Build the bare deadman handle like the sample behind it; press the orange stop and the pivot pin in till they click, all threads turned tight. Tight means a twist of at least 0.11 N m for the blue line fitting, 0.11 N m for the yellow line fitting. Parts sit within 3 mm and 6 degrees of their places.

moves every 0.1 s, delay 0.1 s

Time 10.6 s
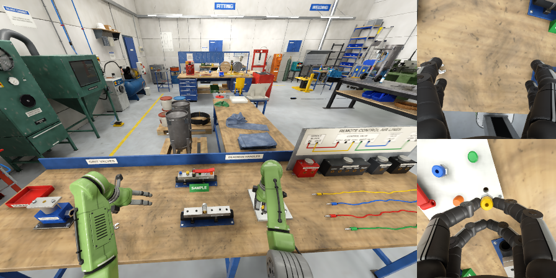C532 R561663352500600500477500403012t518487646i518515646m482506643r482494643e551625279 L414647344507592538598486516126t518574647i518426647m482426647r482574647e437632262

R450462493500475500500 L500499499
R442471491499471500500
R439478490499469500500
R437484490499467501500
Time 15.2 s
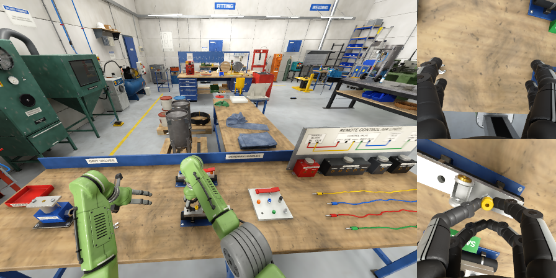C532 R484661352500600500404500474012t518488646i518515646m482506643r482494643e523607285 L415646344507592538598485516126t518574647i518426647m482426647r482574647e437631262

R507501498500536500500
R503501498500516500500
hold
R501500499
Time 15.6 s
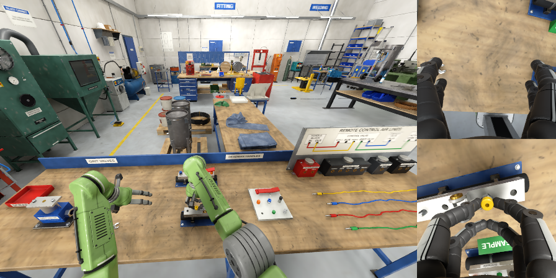C532 R486661352500600500401500517012t518487646i518515646m482506643r482494643e523607285 L414646344507592538598485516126t518574647i518426647m482426647r482574647e437631262

Rt500511495i500483493m500491496r500509496
R500499499500498500500t500504499i500494498m500497499r500503499
R499498499501494500500t500499500i500501500m500501500r500499500
R496498499501477500500t500499500i500501500m500501500r500499500
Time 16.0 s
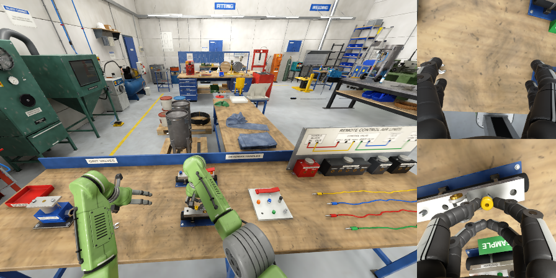C532 R486661352500600499401500515013t518486647i518516647m482506643r482494643e523606285 L415646344507592538598485516126t518574647i518426647m482426647r482574647e437631262

R494498498500458500500t500499500i500502500m500502500r500498500
R493498497500448500500t500498500i500502500m500502500r500498500
R493499496500446500500t500498499i500503500m500503500r500497500
R494500494500445500500i500501500
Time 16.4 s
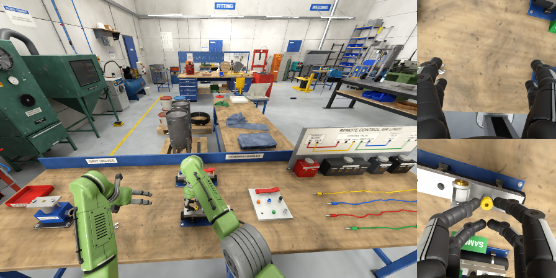C532 R483661351500600500413500450019t518483647i518519647m482509643r482491643e522609285 L415646344507592538598485516126t518574647i518426647m482426647r482574647e437631262

R495499493500445500500m500503500r500497500
R497499492500445500500t500499501m500505502r500495502
R497499491500445500500m500506503r500494503e498514498 Le500499501
R499500491500445500500t500499500m500506502r500494502
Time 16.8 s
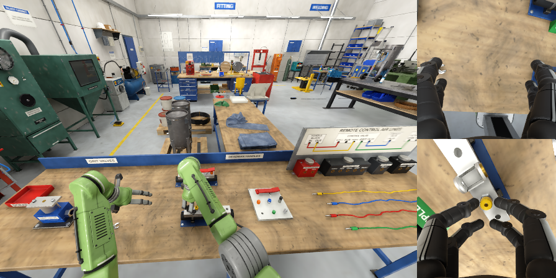C532 R481660348500600500474500403021t518482647i518519647m482514645r482486645e521613284 L415646344507592538598486516126t518574647i518426647m482426647r482574647e437631262

R501500491500446500500t500499500m500504501r500496501
R503498491500446500500m500503501r500497501
R504500491499446500500
R506500492500445500500
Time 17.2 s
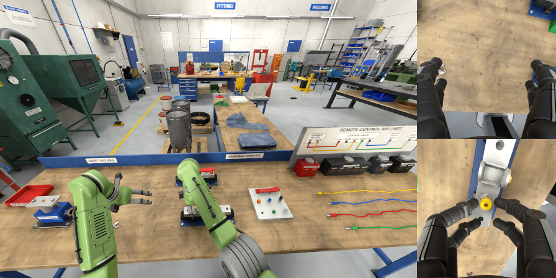C532 R481660345500600500549500413022t518481647i518519647m482518647r482482647e521618282 L415645344507592538598485516126t518574647i518426647m482426647r482574647e437630262

R507500493500445500500
R508499494500445500500
R508499496500449500500
R507500498500467500500
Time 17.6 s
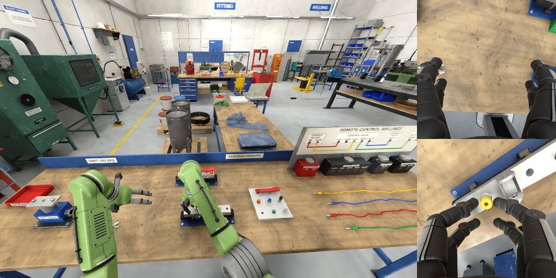C532 R483660343500600500593500463020t518481647i518517646m482519647r482482647e522621281 L415645344507592538598485516126t518574647i518426647m482426647r482574647e437630262

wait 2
R501499499500500500500
hold
Rt500503500i500498500m500497500r500503500
Rt500505500i500495500m500495500r500505500
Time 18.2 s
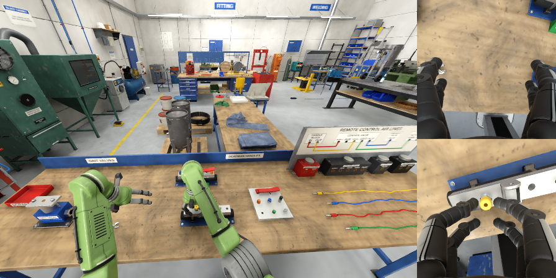C532 R484660343500600500598500482021t518481647i518518646m482518647r482482647e523623281 L415645344507592538598485516126t518574647i518426647m482426647r482574647e437630262

Rt500503500i500498500m500498500r500502500
Rt500504498i500494498m500493497r500507497
Rt500510495i500485493m500485493r500515493
Rt500516492i500477489m500478489r500522489
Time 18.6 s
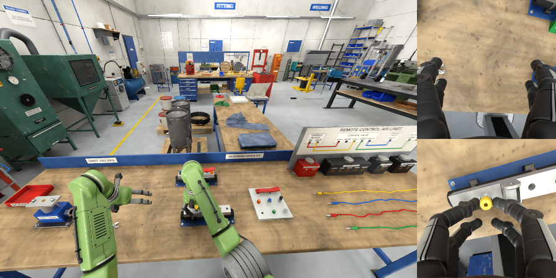C532 R484660343500600500598500482015t518484647i518515646m482514646r482486646e523623281 L415645344507592538598485516126t518574647i518426647m482426647r482574647e437630262

Rt500516493
R501499499500501500500t500516493i500478490
R500500499500506500500m500486494r500514494
R497500500500524500500
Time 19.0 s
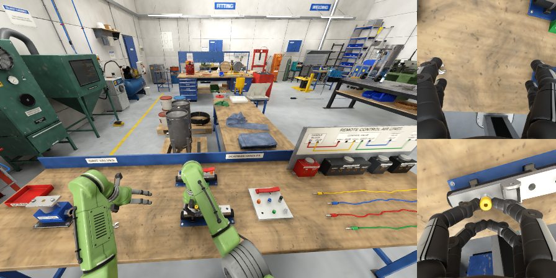C532 R484660343500600500598500481012t518486646i518514645m482505642r482495642e523622281 L415645344507592538598485516126t518574647i518426647m482426647r482574647e437630262

R495499502500542500500
R494500503500552500500
R495500505501555500500
R496499506501555500500
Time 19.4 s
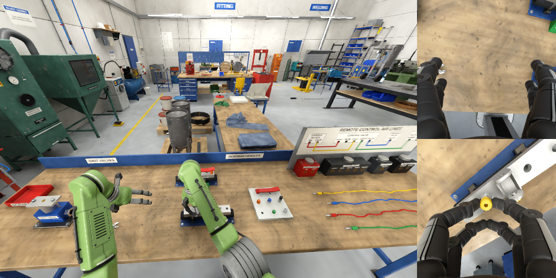C532 R482660344501600500571499430012t518486646i518514645m482505643r482495643e521618282 L415645344507592538598485516126t518574647i518426647m482426647r482574647e437630262

R498499506500554501500t500514494i500479490m500487493r500513493
R499499507500554501500
R501499507500555500500i500480491m500488494r500512494
R502499507501555500500
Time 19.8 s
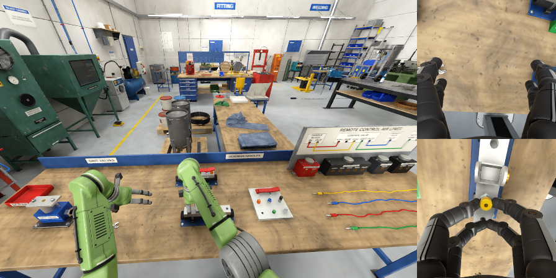C532 R480660347500600499512499401012t518486646i518514646m482505643r482495643e521614283 L415645344507592538598485516126t518574647i518426647m482426647r482574647e437630262

R504499507501555500500m500489494r500511494
R505499506500555500500t501513494
R507499506500555500500i500481492
R508499504500554500500
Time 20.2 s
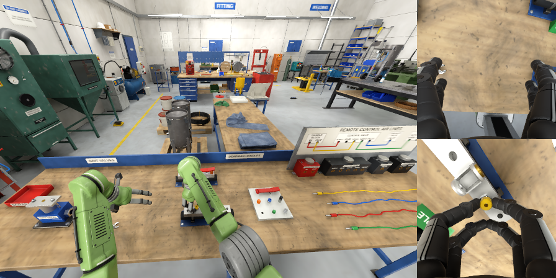C532 R482660350500600499431500427012t518486646i518514646m482506643r482494643e521608285 L415645344507592538598485516126t518574647i518426647m482426647r482574647e437630262

R509499503501555500500t500514494i500480491
R510499501501555500500e504495500
R509499499500551500500e504501500
R506499499500533500500e502502501
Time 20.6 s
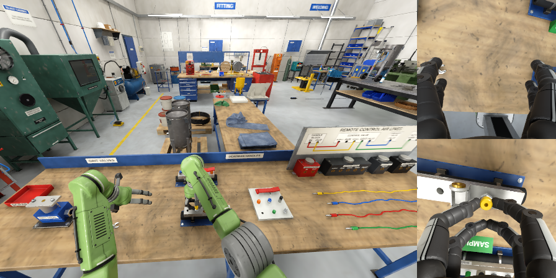C532 R484660352500600500401500487012t518486646i518514646m482506643r482494643e523605285 L415645344507592538598485516126t518574647i518426647m482426647r482574647e437630262

R503499499500513500500e501501501
hold
hold
R501499499500499500500t500510496i500485494m500491496r500509496
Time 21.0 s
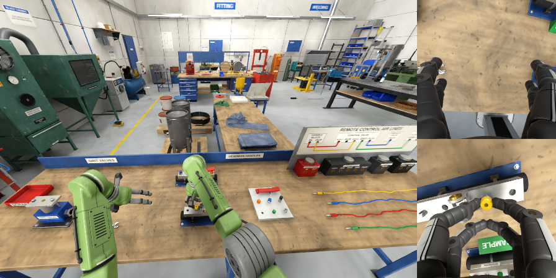C532 R486660352500600500401500516012t518486646i518514646m482506643r482494643e523606285 L415645344507592538598485516126t518574647i518426647m482426647r482574647e437630262

R500498499500494500500t500503499i500495498m500497499r500503499
R498498499500476500500t500499500i500501500m500501500r500499500
R495499498500458500500t500499500i500501500m500501500r500499500
R493499497500448500500t500498500i500501500m500502500r500498500
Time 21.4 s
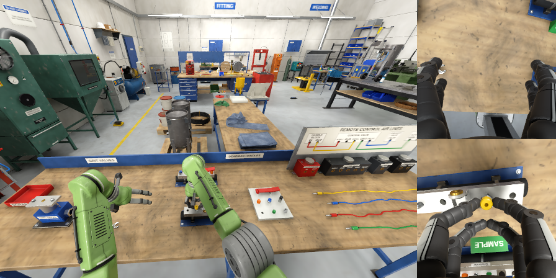C532 R484660352500600500401500486016t518484646i518516646m482507644r482493644e522607285 L415645344507592538598485516126t518574647i518426647m482426647r482574647e437630262

R493499496500446500500t500498500i500501500m500502500r500498500
R494499494500445500500
R495500493500445500500
R497500492500445500500m500506501r500494501
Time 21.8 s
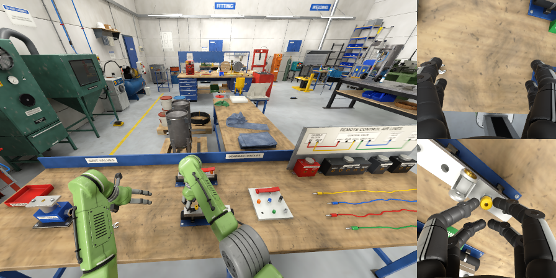C532 R482660350500600500432500427019t518482646i518517646m482509644r482491644e521609285 L415645344507592538598485516126t518574647i518426647m482426647r482574647e437630262

R498500491500445500500i500501500m500508502r500492502
R500499491500445500500t500499500m500507502r500492502
R501499491500445500500i500501500m500505502r500495502
R502499491499446500500
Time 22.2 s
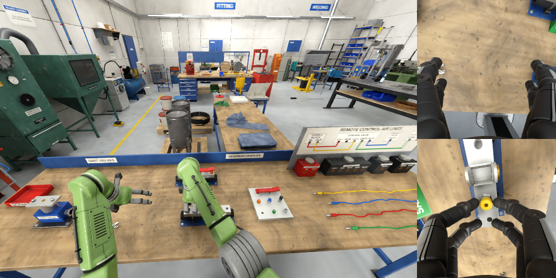C532 R481660347500600500512500401020t518482646i518518646m482517646r482483646e521615283 L415645344507592538598485516126t518574647i518426647m482426647r482574647e437630262

R504500491499446500500m500502501
R506499492500446500500r500499500
R507500493500445500500
R508499494500445500500
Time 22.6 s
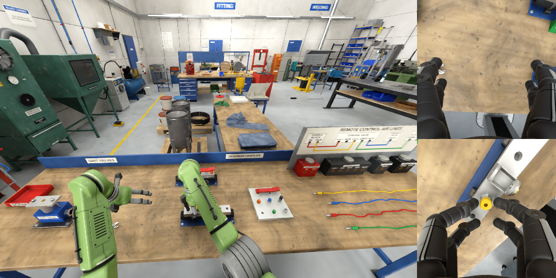C532 R482660344500600500572500430021t518481646i518518646m482518647r482482646e522618282 L415645344507592538598485516126t518574647i518426647m482426647r482574647e437630262

R508499496500449500500
R506500497500467500500i500502501
hold
hold
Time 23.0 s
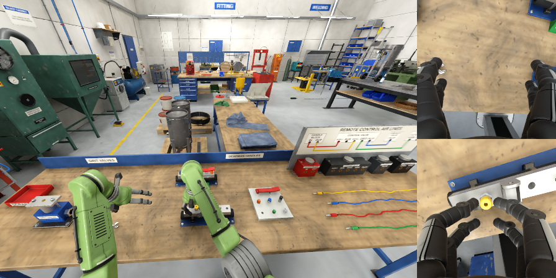C532 R484660343500600500598500482021t518481646i518519647m482518647r482481646e523622281 L414645344507592538598485516126t518574647i518426647m482426647r482574647e437630262

R501499499500500500500
hold
Rt500502500i500497500m500497500r500502500
Rt500504500i500495500m500495500r500504500
Ri500495500
Rt500499500i500499499m500499499r500501500
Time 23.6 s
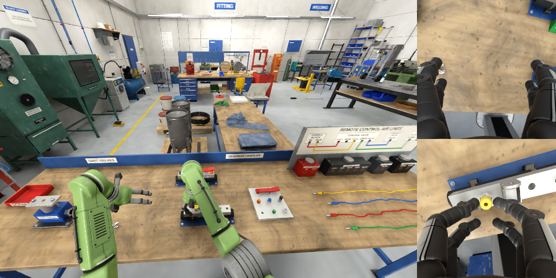C532 R484660343500600500598500482016t518484646i518516647m482515647r482484646e523622281 L415645344507592538598485516126t518574647i518426647m482426647r482574647e437630262

Rt500505498i500490496m500491496r500508497
Rt500512495i500482492m500483492r500516493
Rt500516493i500476489m500479490r500521490
R501499499500501500500
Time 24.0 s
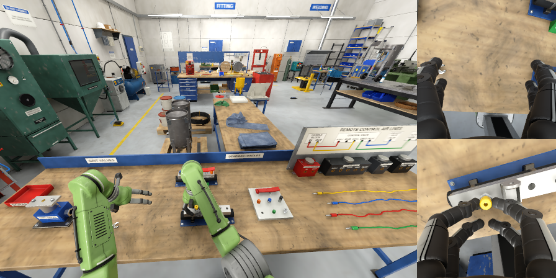C532 R484660343500600500598500482013t518485646i518514646m482505642r482493643e523622281 L414645344507592538598485516126t518574647i518426647m482426647r482574647e437630262

R500499500500506500500t500516493i500476488m500486493r500514493
R497499501500523500500i500477489
R495499502500542501500
R494499503501552500500
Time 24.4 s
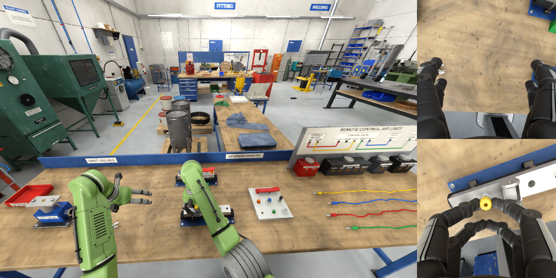C532 R483660343501600500592499461012t518485646i518513646m482504642r482493643e522620281 L414645344507592538598485516126t518574647i518426647m482426647r482574647e437630262

R495499505501554500500
R496499506500555500500
R498499507500555501500
R499499507501555500500
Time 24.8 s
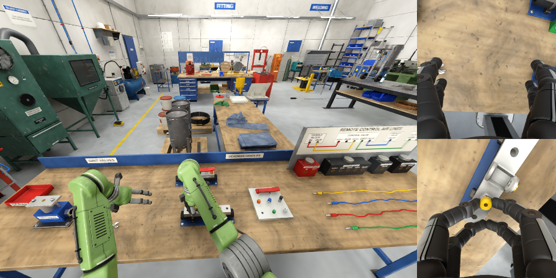C532 R481660345500600500548499412012t518486646i518514646m482504642r482493643e521616282 L415645344507592538598485516126t518574647i518426647m482426647r482574647e437630262

R501499508501554500500e498491506
R502499508500554500500e499492506
R504499507500555500500
R506499506500554500500
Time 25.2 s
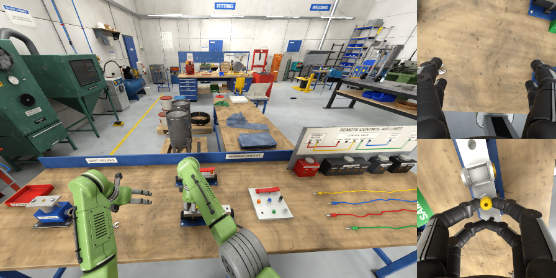C532 R481661349500600499464500407012t518486646i518514646m482504642r482493643e521611285 L415646344507592538598486516126t518574647i518426647m482426647r482574647e437630262

R507499505501554500500
R508499504501554500500
R509499503500555500500
R510499501500555500500
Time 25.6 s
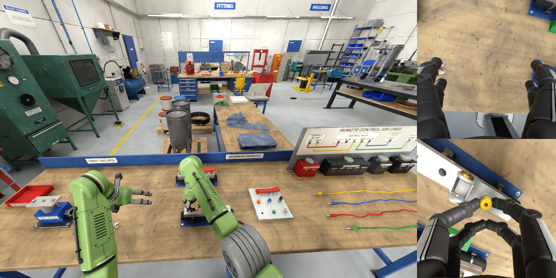C532 R483661351500600500414500449012t518486646i518514646m482504642r482493643e522608285 L415646344507592538598485516126t518574647i518426647m482426647r482574647e437630261

R509499500500551500500e504498500
R507499499500533500500e502504500 Le499500502
hold
R502499499500502500500
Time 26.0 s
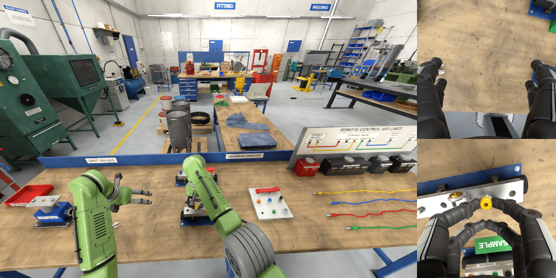C532 R486660352500600500401500516012t518486646i518514646m482504642r482493643e523606285 L415645344507592538598485516126t518574647i518426647m482426647r482574647e437630262

hold
Rt500512495i500481492m500490495r500511495
R501498499500498500500t500504499i500493498m500496499r500504499
R500498499500494500500t500499500i500501500m500501500r500499500
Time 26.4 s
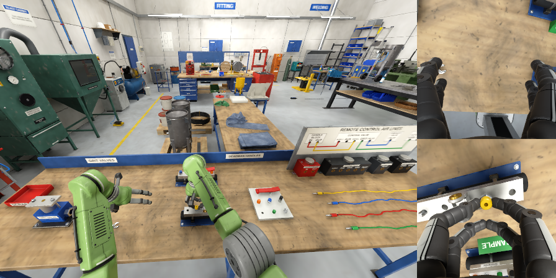C532 R486660352500600500401500515013t518485646i518514646m482505643r482493643e523606285 L415645344507592538598485516126t518574647i518426647m482426647r482574647e437630262

R498499498500476500500t500499500m500501500r500499500
R495499498500458500500t500498499i500501499m500502499r500499499
R493500497500447500500i500501500m500502500r500498500
R493500496500445500500t500499500
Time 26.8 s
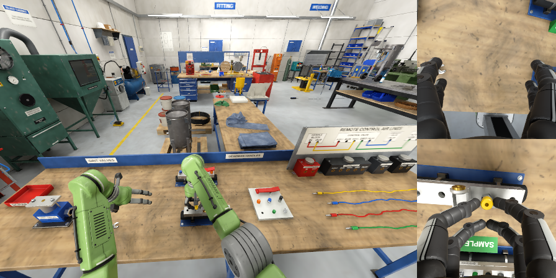C532 R483660351500600500406500466018t518483645i518517646m482507642r482491643e522608285 L415645344507592538598485516126t518574647i518426647m482426647r482574647e437630262

R494499494500446500500r500499500
R495499493500446501500
R496499492500445501500i500500499m500501500r500499500
R498499491500445500500i500501500m500507502r500495502
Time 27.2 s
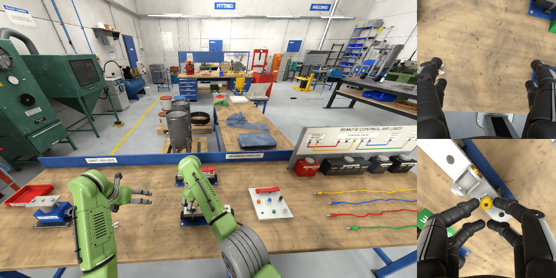C532 R481660350500600500447500415018t518483646i518517647m482508643r482490643e521611285 L415645344507592538598485516126t518574647i518426647m482426647r482574647e437630262

R499500491500446500500t500499501m500509503r500493503
R501500491500446500500m500508503r500494503
R503499491500446500500i500501500m500505502r500496502
R504499491500446500500t500499500m500503501r500497501
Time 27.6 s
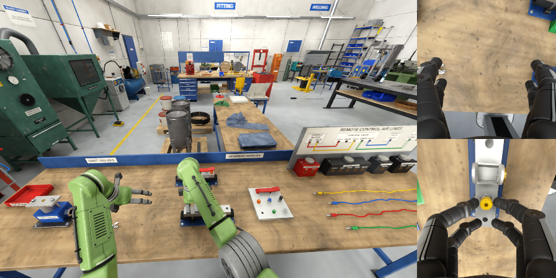C532 R481660346500600500531500405020t518482647i518518647m482517646r482483646e521616283 L415645344507592538598485516126t518574647i518426647m482426647r482574647e437630262

R505500492500445500500
R507499493500445500500
R508500494500446500500
R508500496500449500500m500501500
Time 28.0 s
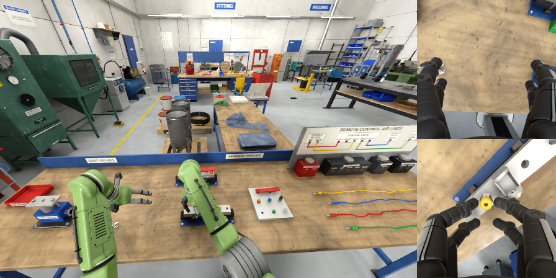C532 R483660343500600500589500454021t518481647i518518646m482518646r482482647e522620281 L415645344507592538598485516126t518574647i518426647m482426647r482574647e437630262

R507500498500467500500
R504500499500487500500i500502501
Ri500501500
hold
